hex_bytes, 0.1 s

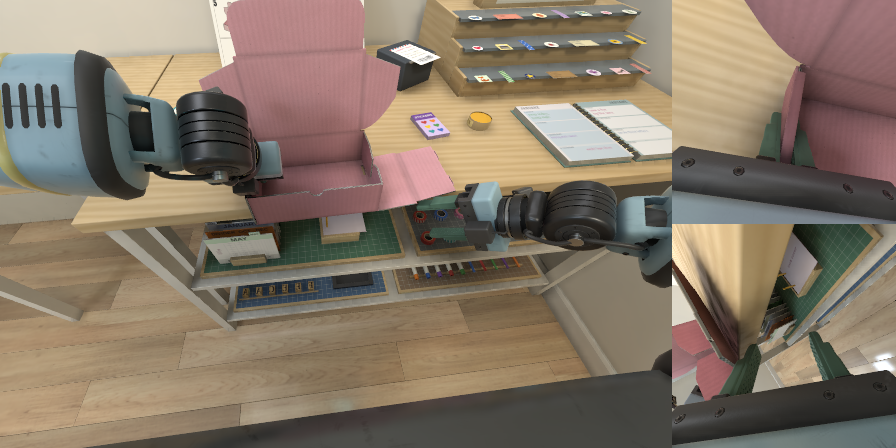R 183 396 306, -67 60 44, 50 80 -33, 60. L -147 336 360, -9 81 58, 99 1 15, 9. Base. Camera 1161, 0 80 60, 100 0 0

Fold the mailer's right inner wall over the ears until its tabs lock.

7FD7577BD8528047FA752800800800800800800FFF800800800
